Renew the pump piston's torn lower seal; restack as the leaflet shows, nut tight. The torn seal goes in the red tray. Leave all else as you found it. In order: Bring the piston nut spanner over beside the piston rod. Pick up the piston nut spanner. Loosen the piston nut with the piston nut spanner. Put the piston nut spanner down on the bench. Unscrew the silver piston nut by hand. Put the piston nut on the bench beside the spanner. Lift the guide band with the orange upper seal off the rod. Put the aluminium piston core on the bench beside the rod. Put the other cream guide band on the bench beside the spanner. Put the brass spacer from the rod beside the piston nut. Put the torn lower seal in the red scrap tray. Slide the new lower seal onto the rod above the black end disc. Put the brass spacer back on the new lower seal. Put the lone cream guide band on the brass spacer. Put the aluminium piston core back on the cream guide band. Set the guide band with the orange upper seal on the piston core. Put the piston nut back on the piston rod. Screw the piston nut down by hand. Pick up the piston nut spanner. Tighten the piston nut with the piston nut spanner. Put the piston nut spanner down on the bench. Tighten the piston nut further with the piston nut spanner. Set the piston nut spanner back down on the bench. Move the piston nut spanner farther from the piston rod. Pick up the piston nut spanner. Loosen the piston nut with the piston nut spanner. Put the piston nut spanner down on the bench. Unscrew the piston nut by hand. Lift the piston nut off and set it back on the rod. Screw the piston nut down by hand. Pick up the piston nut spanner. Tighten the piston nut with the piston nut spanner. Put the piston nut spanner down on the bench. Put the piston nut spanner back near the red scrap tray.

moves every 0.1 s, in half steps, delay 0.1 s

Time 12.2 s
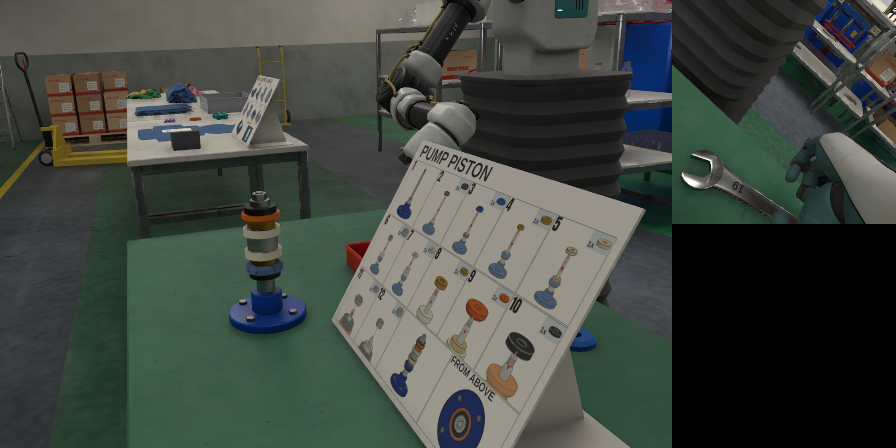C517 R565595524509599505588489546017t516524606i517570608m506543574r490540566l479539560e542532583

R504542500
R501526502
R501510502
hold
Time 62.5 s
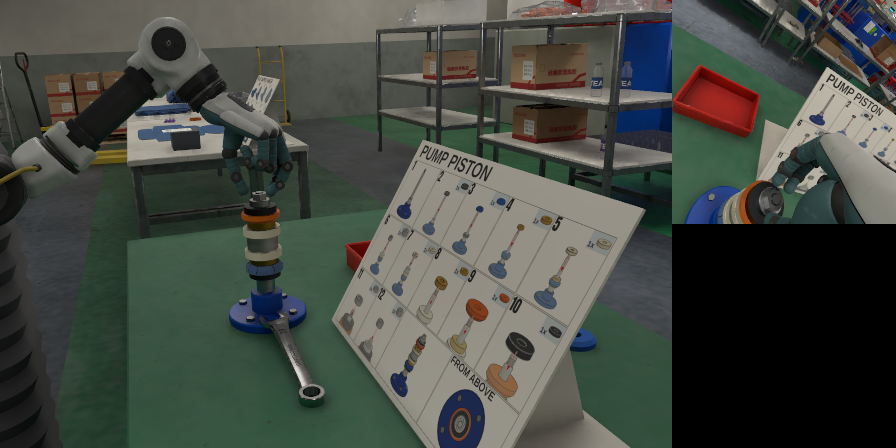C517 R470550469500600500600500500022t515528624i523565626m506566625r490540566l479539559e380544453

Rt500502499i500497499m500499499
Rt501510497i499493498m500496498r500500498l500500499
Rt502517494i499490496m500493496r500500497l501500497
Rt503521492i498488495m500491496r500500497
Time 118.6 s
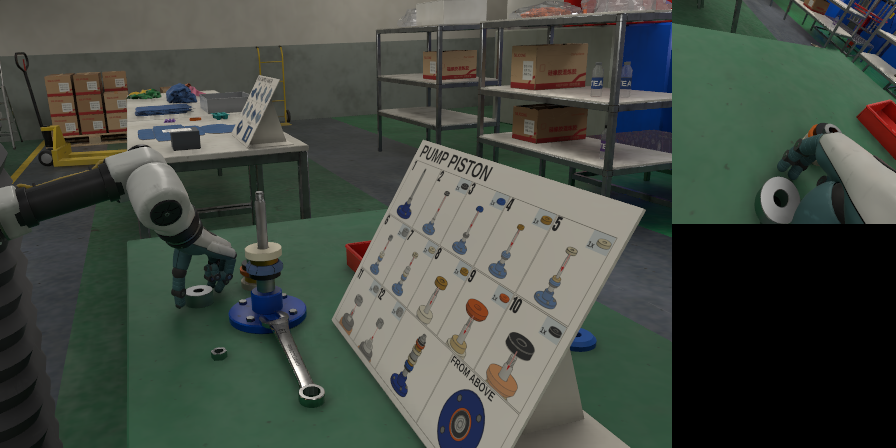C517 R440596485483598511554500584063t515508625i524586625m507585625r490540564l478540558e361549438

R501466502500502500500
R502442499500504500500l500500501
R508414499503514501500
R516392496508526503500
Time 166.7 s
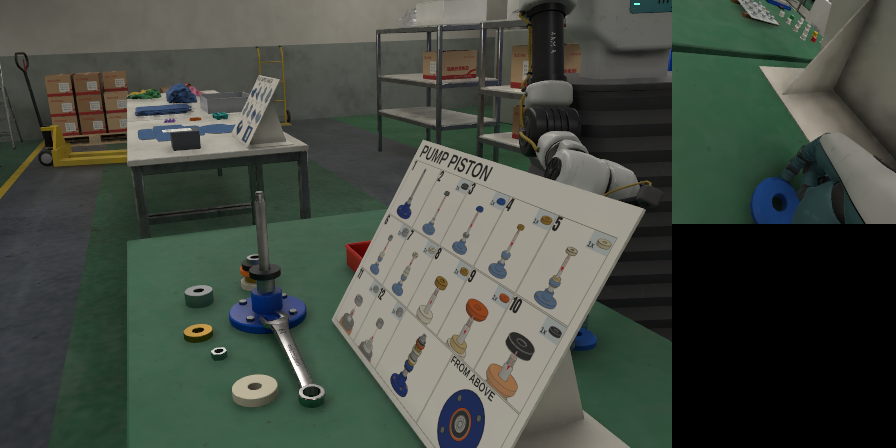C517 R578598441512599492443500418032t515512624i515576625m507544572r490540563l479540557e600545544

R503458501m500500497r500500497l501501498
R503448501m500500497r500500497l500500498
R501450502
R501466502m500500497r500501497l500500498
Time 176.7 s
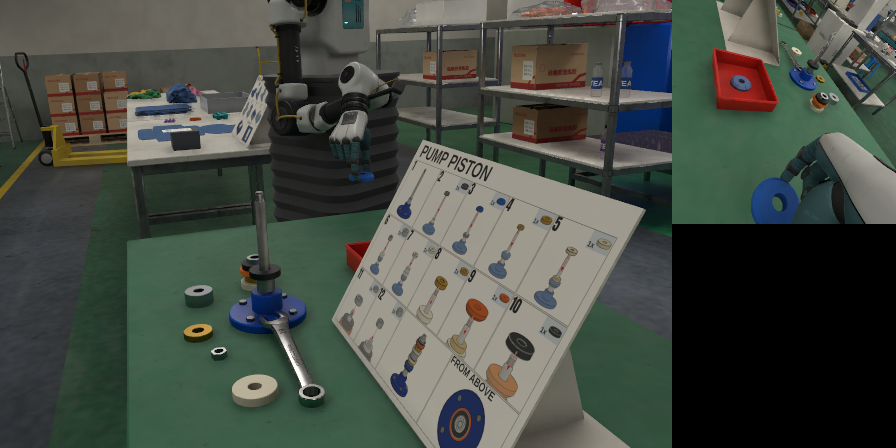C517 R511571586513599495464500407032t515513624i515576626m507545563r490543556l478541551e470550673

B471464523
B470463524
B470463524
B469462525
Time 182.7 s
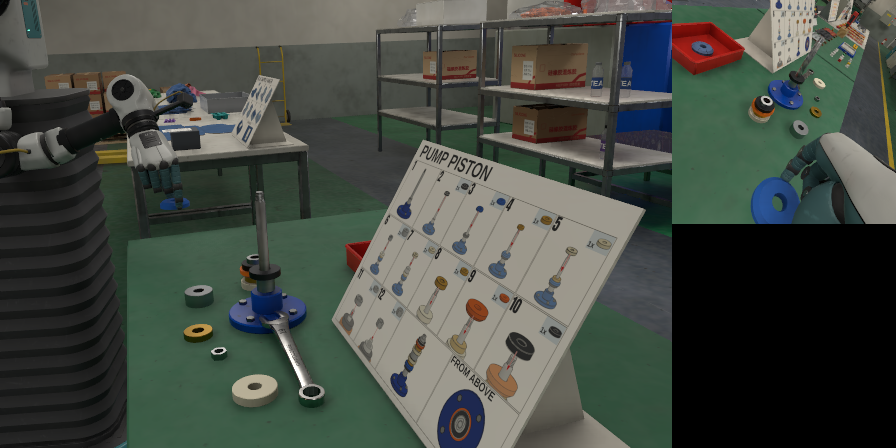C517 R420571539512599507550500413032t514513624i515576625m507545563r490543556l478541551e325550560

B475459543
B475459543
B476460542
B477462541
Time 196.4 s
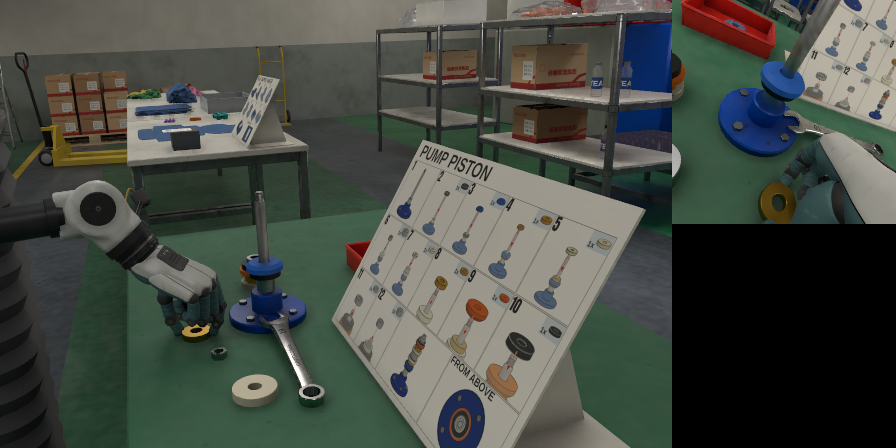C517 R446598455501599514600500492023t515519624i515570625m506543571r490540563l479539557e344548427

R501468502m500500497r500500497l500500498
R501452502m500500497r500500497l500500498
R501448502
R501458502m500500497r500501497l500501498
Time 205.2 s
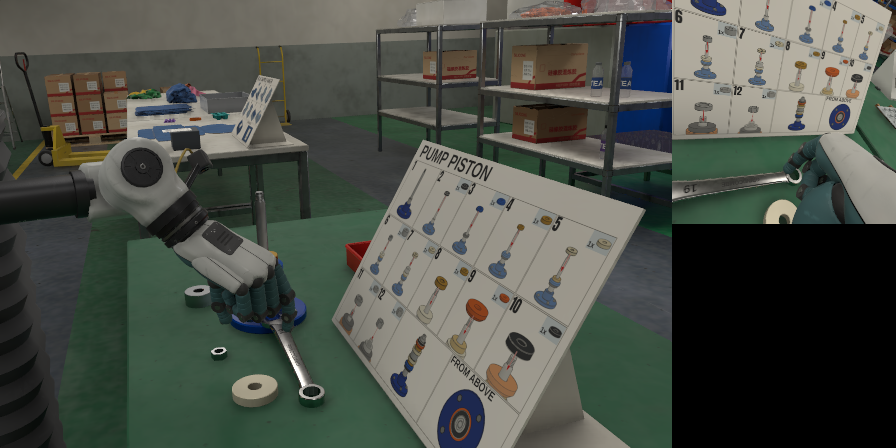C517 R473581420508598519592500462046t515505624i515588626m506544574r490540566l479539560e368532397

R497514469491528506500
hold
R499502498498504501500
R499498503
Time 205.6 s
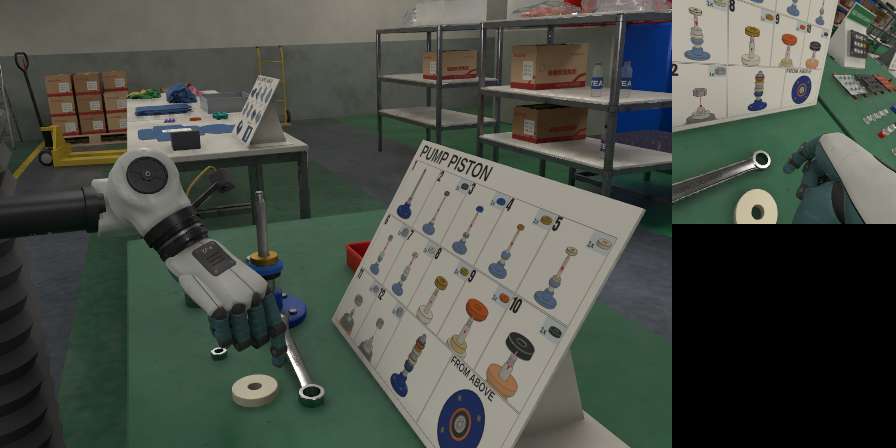C517 R472585413508599511581500442046t515505624i515588626m506544574r490540566l479539560e369535401

hold
R499498503
R499506503500504500500
R500516504500510500500
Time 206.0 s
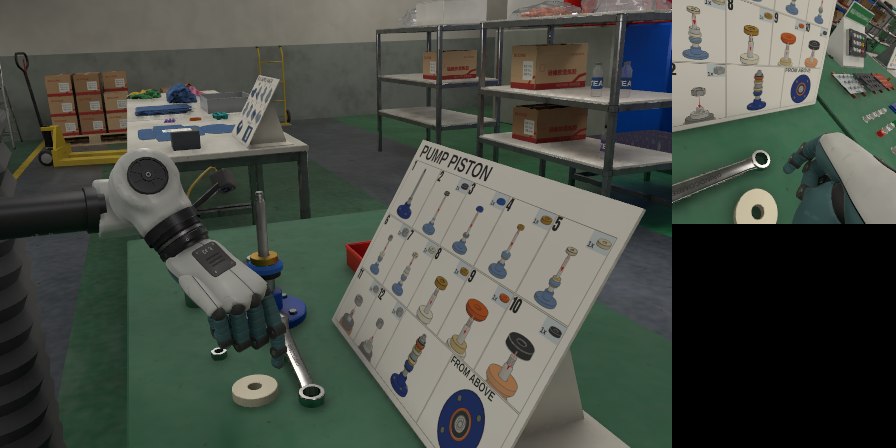C517 R472585413508599511581500441046t515505624i515588626m506544574r490540566l479539560e369535402

R499534509500518500500
R500546511500522500500
R497550510498516501500
R498542507498508501500
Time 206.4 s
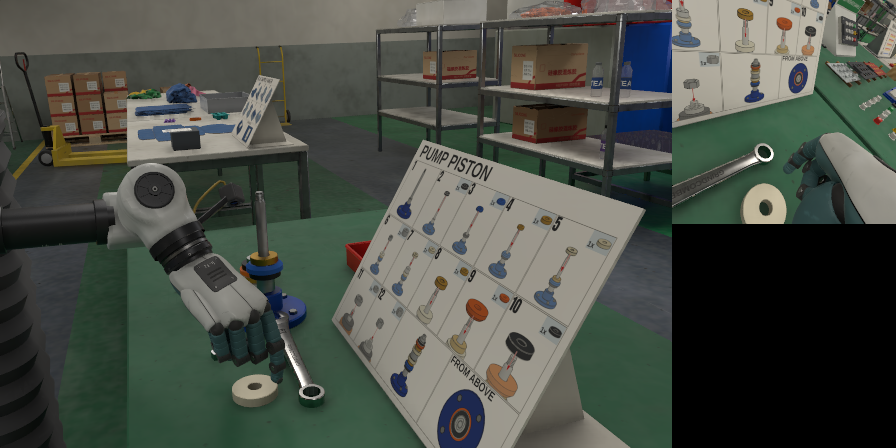C517 R472591414509599511574500433046t515505624i515588626m506544574r490540566l479539560e369539409

R499528503
R500514500
hold
hold
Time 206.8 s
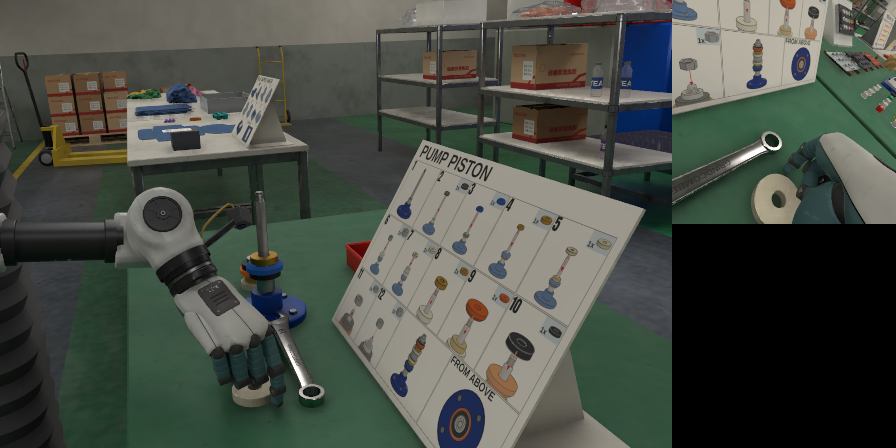C517 R472598414509599510572500431046t515505624i515588626m506544574r490540566l479539560e369542414

hold
R499496503500502500500t500506500i500496500
hold
Rt500505500i500495500
Rt500504500i500495500
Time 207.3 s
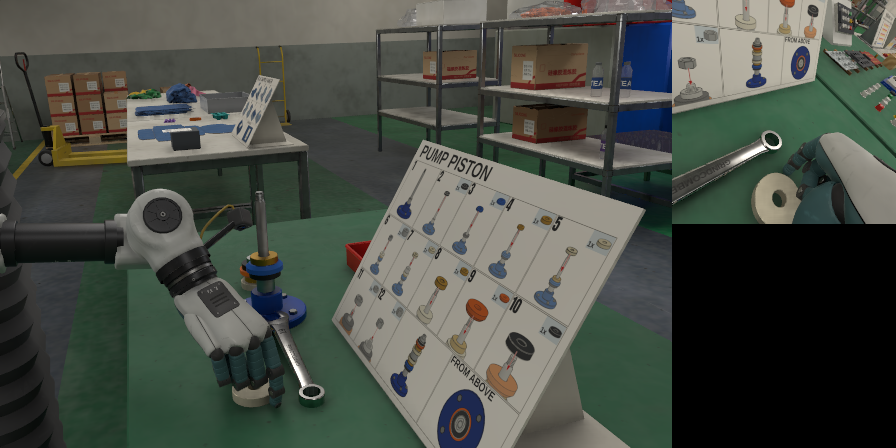C517 R472598414509599510571500430039t515510624i515585626m506544574r490540566l479539560e369542414

Rt500504500i500495500
Ri500495500
Rt500503500i500495500
Rt500501500i500498500
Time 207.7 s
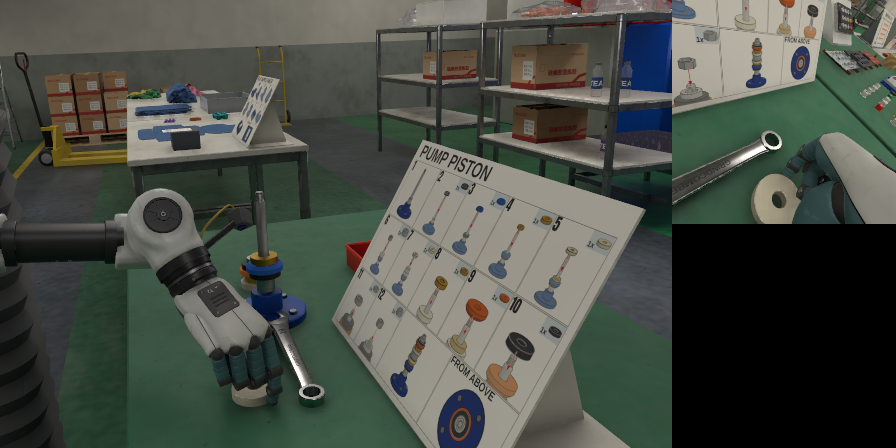C517 R472598414509599510571500430033t515513624i515579626m506544574r490540566l479539560e369542414

Rt501508499i501493499m500500498r500500498l500500499
Rt501514498i501487498m500500497r500500497l500500497
Rt501516498i501485498m500500497r500500497l501500497
R499492503t501517498i501483497m500500497r500500497
R499478503m500500497r500500497l501501497
R501458502m500500497r500500497
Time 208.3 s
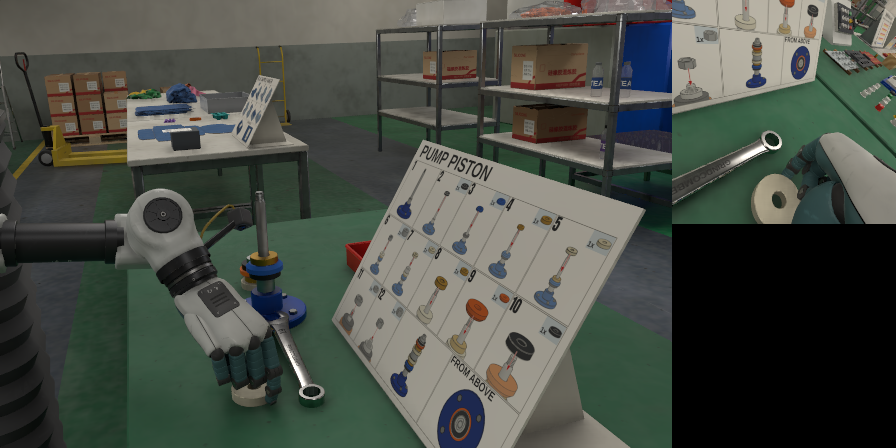C517 R472598414509599510571500430031t515515624i515578625m506544571r490540563l479539557e369542414

R500448500m500500497r500500497l500500498
R500450500m500500497r500500497l500500498
R498466501
R499482503m500500497r500501498l500501498
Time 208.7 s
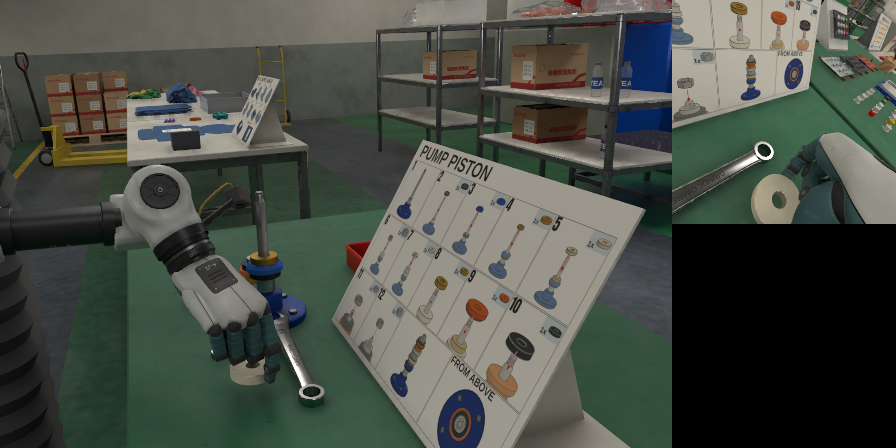C517 R472590414509599510571500430031t515515624i515578625m506544567r491540559l479540553e370540410

hold
hold
Rt500517497m500501499r499501499l500501499
hold
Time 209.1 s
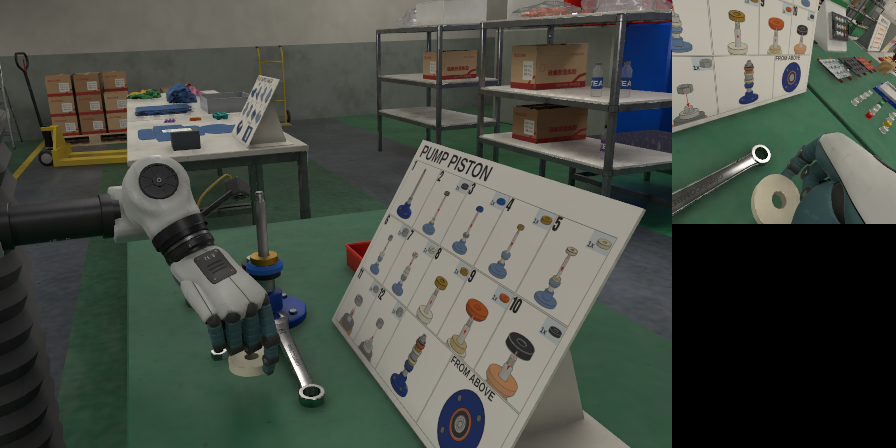C517 R472588414509599510571500430031t515515624i515578625m506544564r491541557l479540552e370540409

hold
R498486511500496500500r500502499
R498472527500492500500
R498448550500484500500
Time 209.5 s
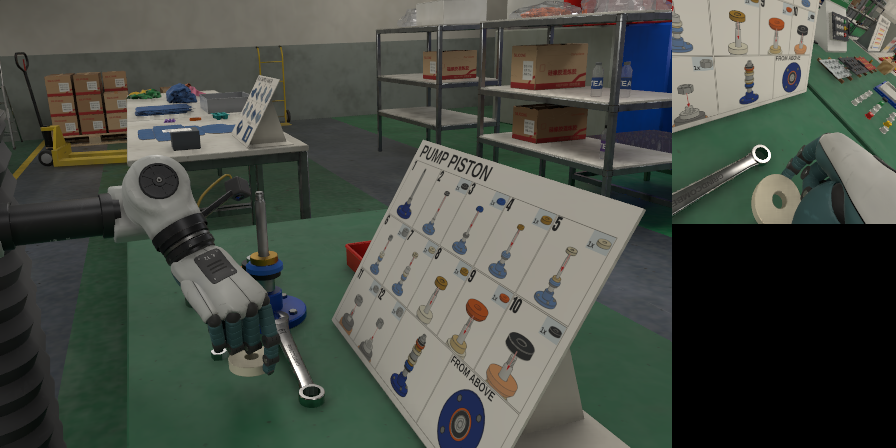C517 R472587415509599510572500431031t514515624i515578625m506545563r490542556l478541551e370540409

R496432572500478500500
R496416588500472500500
R495412592500470500500
R498408593502470499500
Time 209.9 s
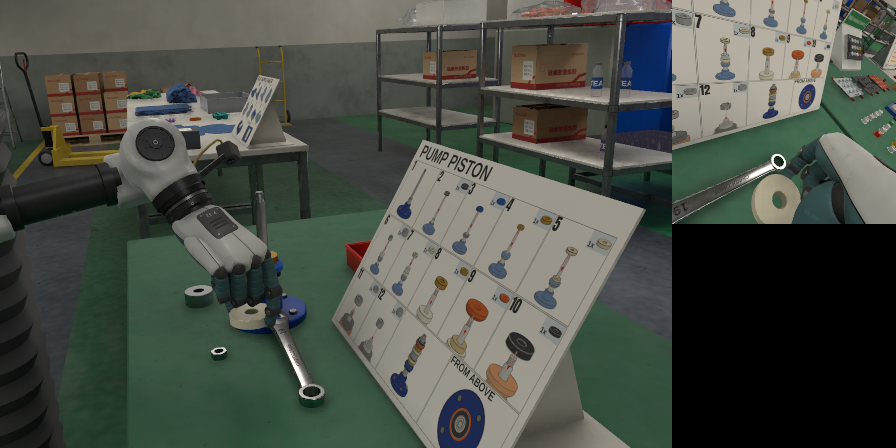C517 R471574429508599511582500443031t514515624i515578625m506545563r490543556l478541551e371542415

R495410592502470499500
R495410592501470502500
R496412594501470502500
R499416597500472500500
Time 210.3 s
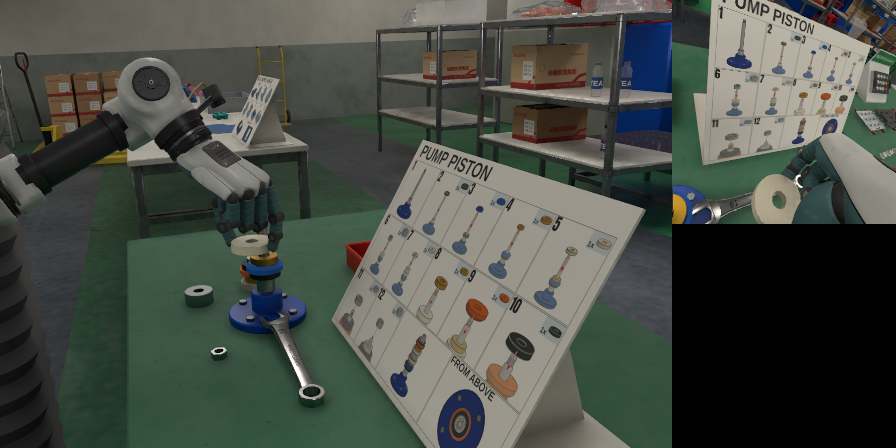C517 R470559445506599513591500458031t514515624i515578625m506545563r490543556l478541551e375544424

R498422600500472500500
R498448589500478500500
R501472573500484500500
R501496547
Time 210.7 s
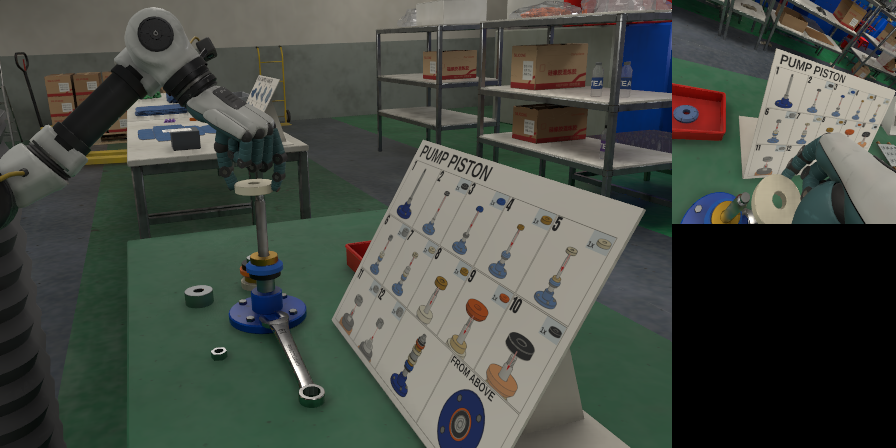C517 R470545465503599514597500476031t514515624i515578625m506545563r490543556l478541551e382544449

R501504523
R498506505
hold
hold
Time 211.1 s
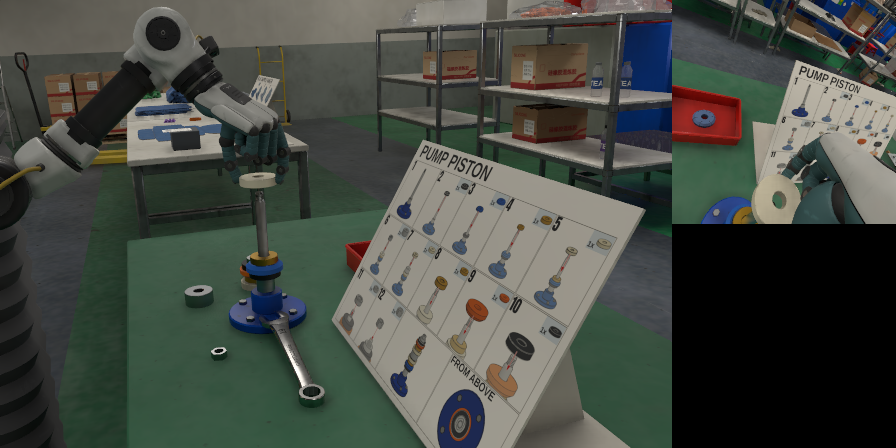C517 R470546469503599513598500478031t514515624i515578625m506545563r490543556l478541551e382544453

hold
R499498503500498500500
R499502503
R499506503
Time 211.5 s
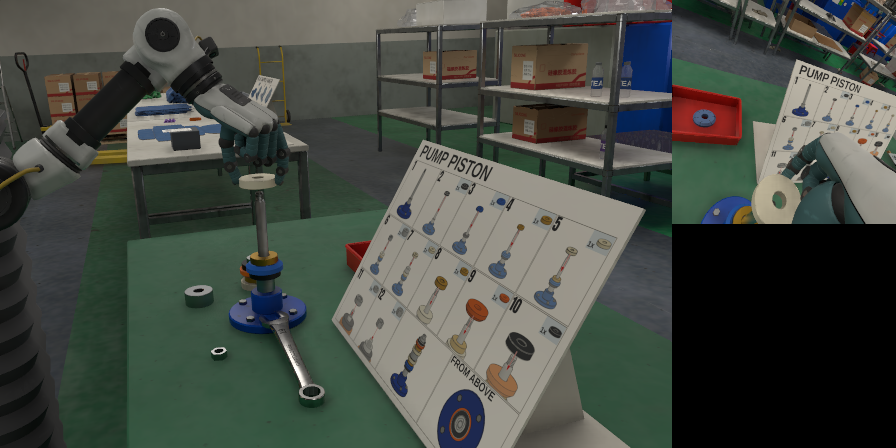C517 R470546469503599514598500479031t514515624i515578625m506545563r490543556l478541551e382544452

R497510503
R497516503
R496520501
R498522501
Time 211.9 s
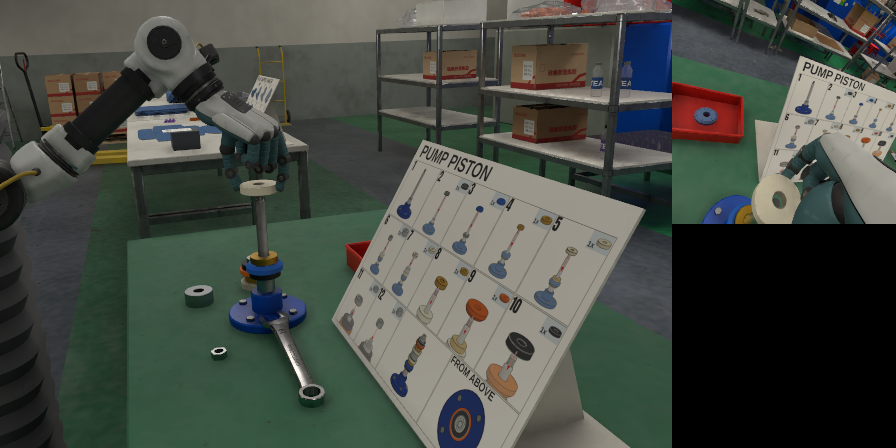C517 R470549469503599514598500479031t514515624i515578625m506545563r490543556l478541551e380545452

R498524501502500499500
R498530501506500500500
R497534499514500497500
R497538497528500494500
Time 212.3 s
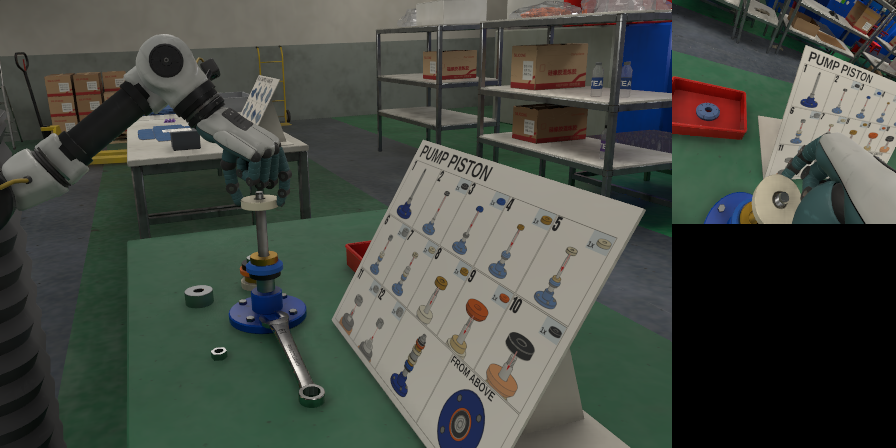C517 R470555469503599516598501479031t514515624i515578625m506545563r490543556l478541551e378546450

R495542493541502488500
R495546493547502488500
R495548493543500490500
R497550497528500494500
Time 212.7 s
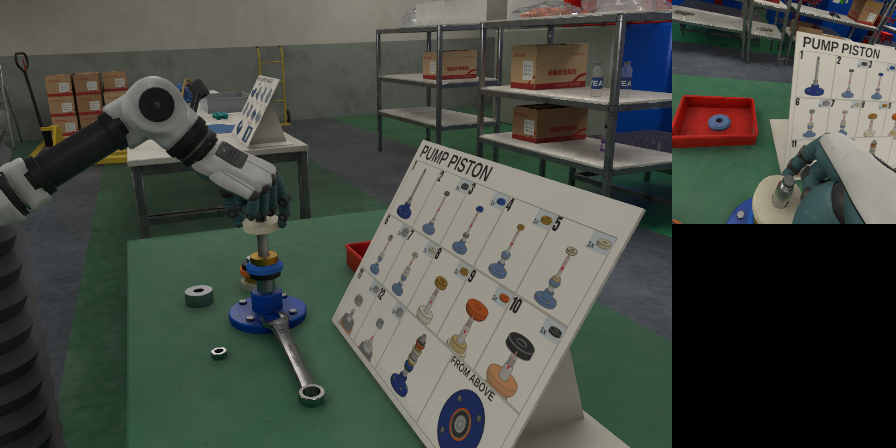C517 R470563469509591541598500479031t513515624i515578625m506545563r490543556l478541551e370547434

R498550501514500497500
R497538503
R500522504500500500500t501512498i502487498
R499508503t501504500i501495500
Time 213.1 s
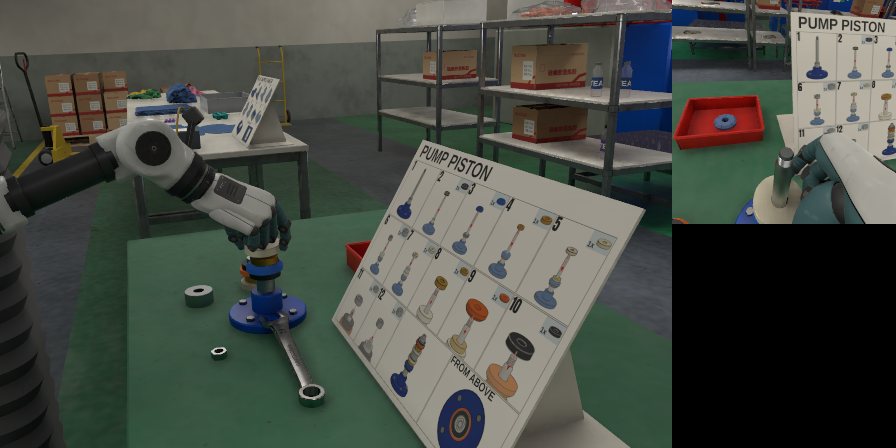C517 R470571469511586549598500479031t514516624i515578625m506545563r490543556l478541551e365547427

R499502503t501499500i500501500
Rt501497500i500503500
Rt501495500i500504500
Rt501490500i500510500m500499505r500498504l500500503
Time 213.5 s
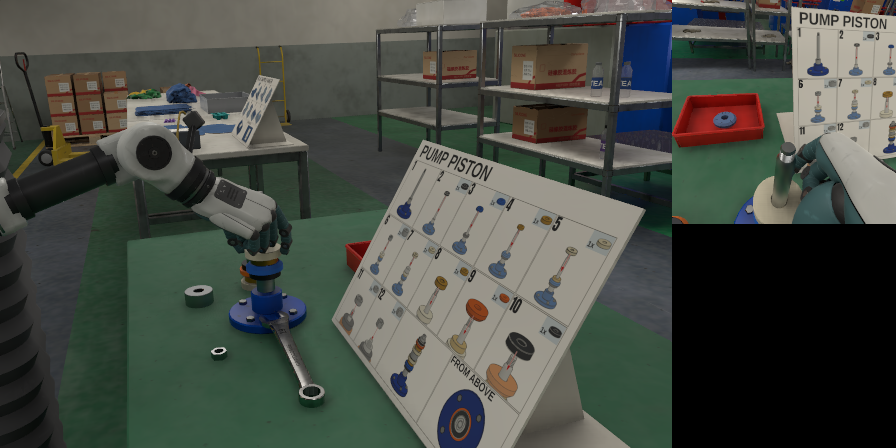C517 R470572469511587549598500479035t514513624i515581625m506545563r490543556l478541551e365547427

Rt500492500i500507500m500498507r500499504l500499503
Rt500496500m500499507r500498507l501498506
Rm500500506l500499503
Rr500500503l500500503
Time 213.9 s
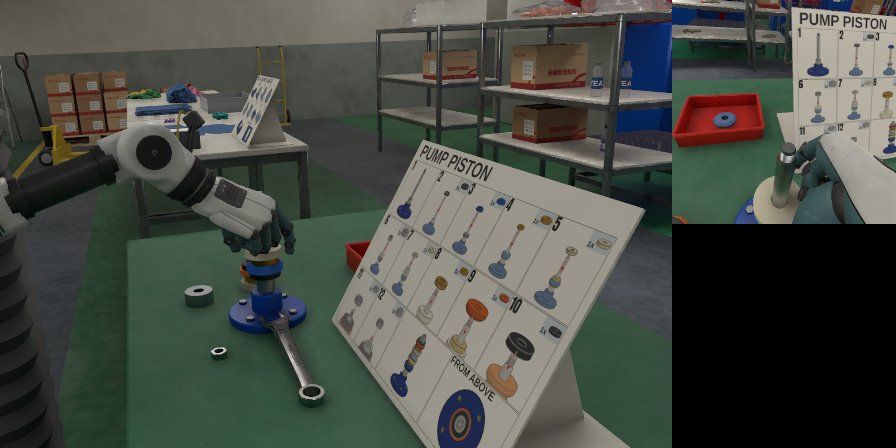C517 R470572469511587549598500479046t515505624i515589625m506543571r490541562l479540556e365547427

Rr500500502l500500502
Rr500500502
Rm500500501l500500501
Rr500500501l500500501
R498494501
R498486494
R493466483
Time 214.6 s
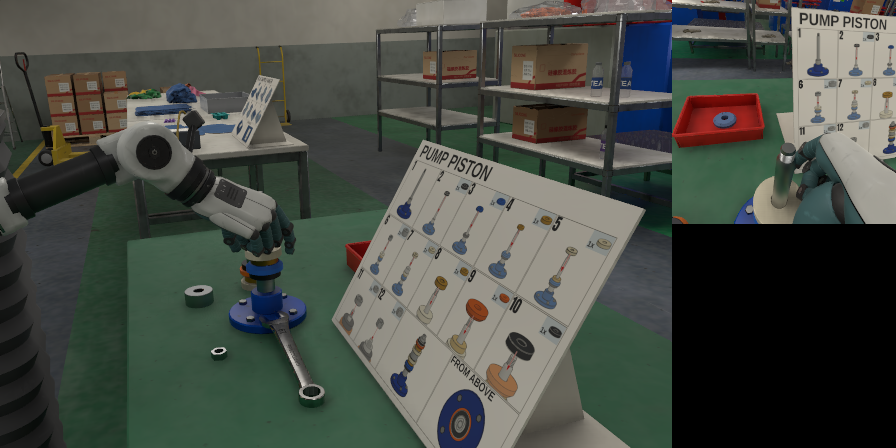C517 R470572469511587549598500479046t515505624i515588625m506543574r490540566l478540559e365547427

R488442470500498500500
R473424463496492501500
R452418465493482505500
R427428477488470509500t500503500i500497500
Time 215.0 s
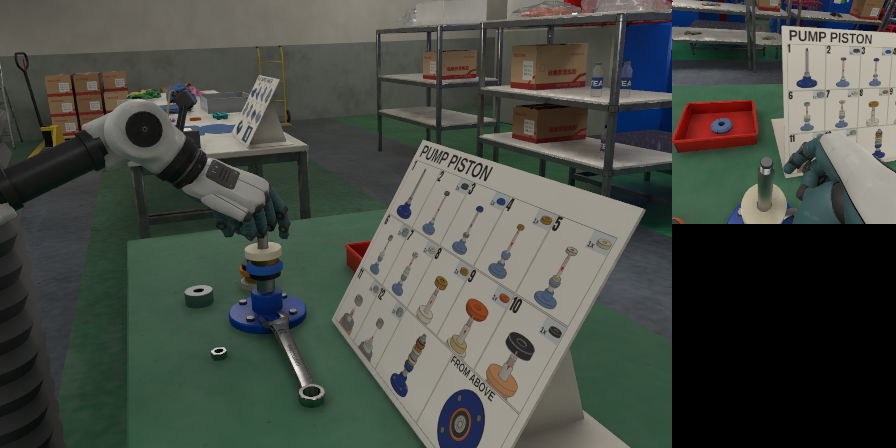C517 R468563463510587548598500480046t515505624i515589625m506543574r490540566l478540559e366544416

R410446494485458510500t501509500i501492500m500500498r500500499l501500499
R412482517480448508500t500503500i500497500m500501500r499500500l501499500
R431526544479438502500i500501500m500500501r500500501l500499501
R453566568481430497500m500500501r500500501l500500501
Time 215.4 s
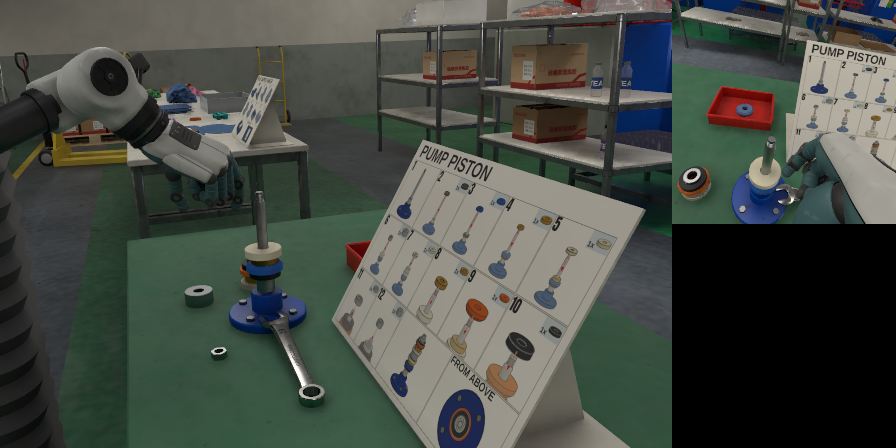C517 R452553460494592539600504505038t515510624i515583625m506543573r490540565l479539559e367531394

R467588581484424491500i500501500
R473596586485424489500
R474598583488424485500
R476586571490432485500
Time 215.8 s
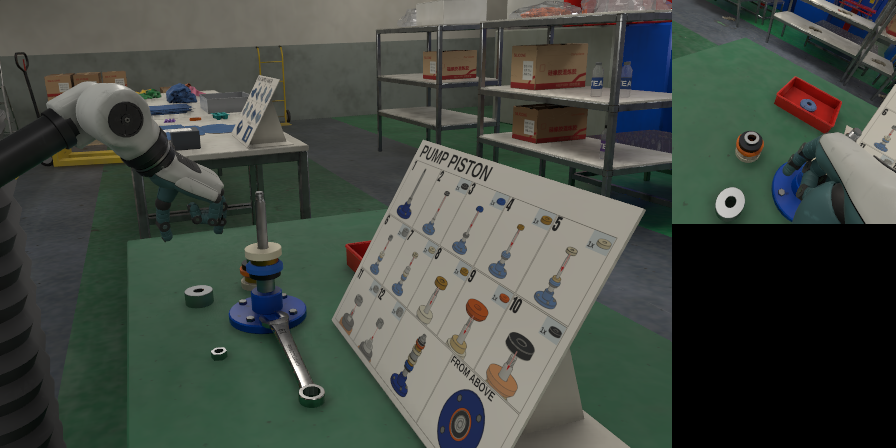C517 R443568473484596523586503550041t515509624i515585625m506543574r490540566l479539560e361545417

R482562552493448488500
R489536532497470493500
R493514516499486496500
hold
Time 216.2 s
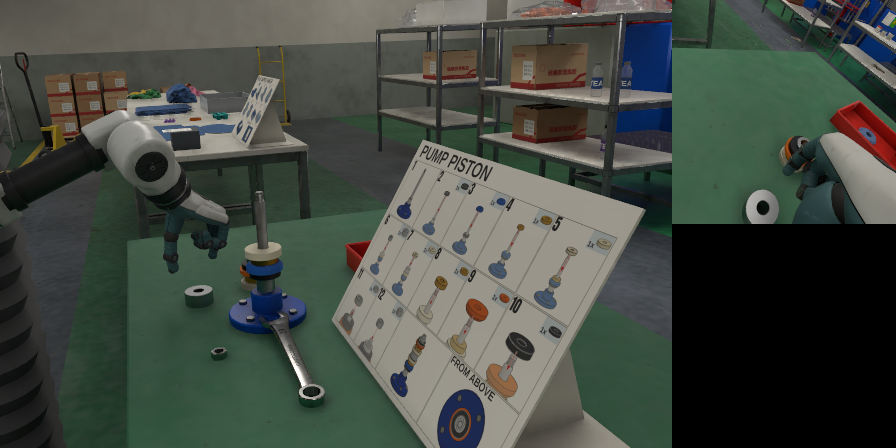C517 R440582484485598512563500578041t515509624i515585625m506543574r490540566l479539560e360549434

hold
R500496500
hold
Rt500498500i501503500m500500503
Rt500492501i503507501m499500518
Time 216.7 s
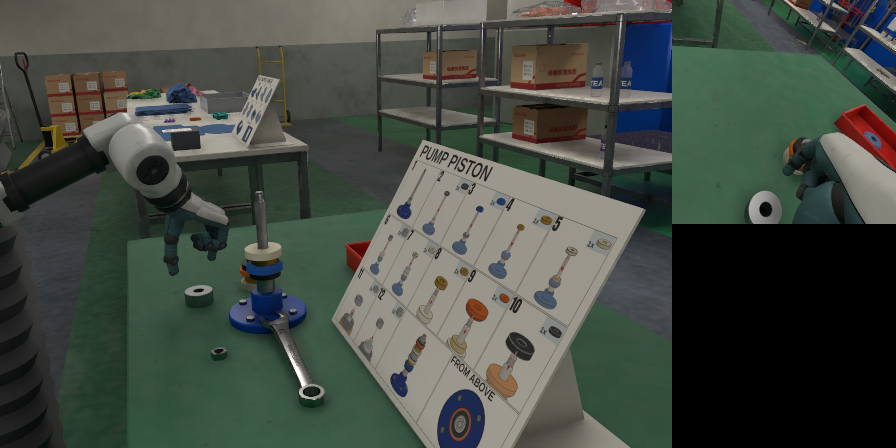C517 R440583484485598512562500579041t515509624i515585625m506543574r490540566l479539560e359549435

Rt501487501i505514501m498519540
Rt501486499i506514499m500550544
Rt500488497i505509498m501559528
Rt500492498i503506498
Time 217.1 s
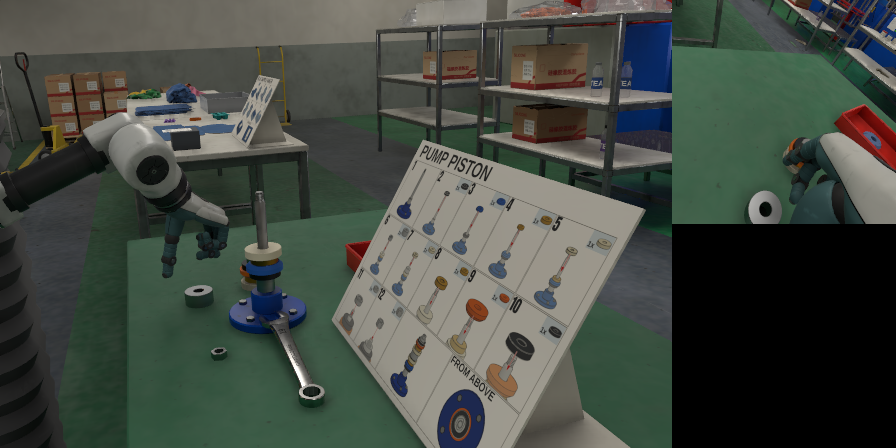C517 R440583484485598512562500579071t515496625i520600626m505564617r490540566l479539560e359549434

Rm501518500
hold
Ri501504499
Rt500505501i501496500m500494500
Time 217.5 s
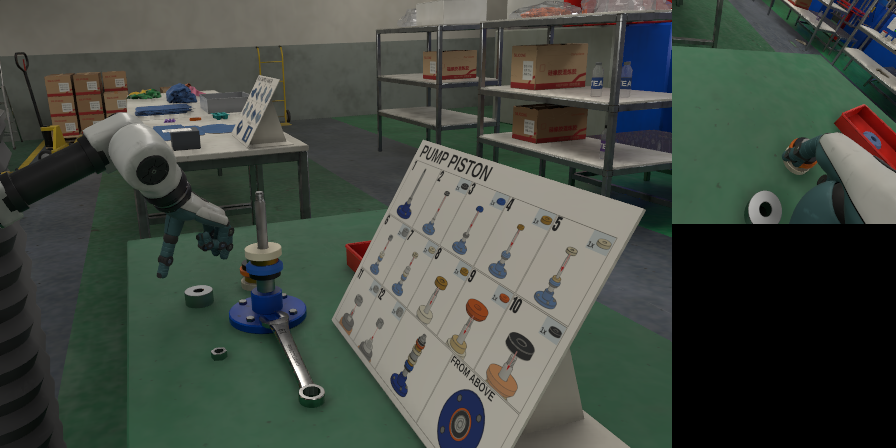C517 R440583484485598512562500579096t515487623i523603625m506605625r490540566l479539560e359549434

R499502503t500512501i500489500m500488500
R501508502t500515501i500487500m500488500
R501518502t500513500i500489500m500488500
R501522502t500504500i500498500m500498500
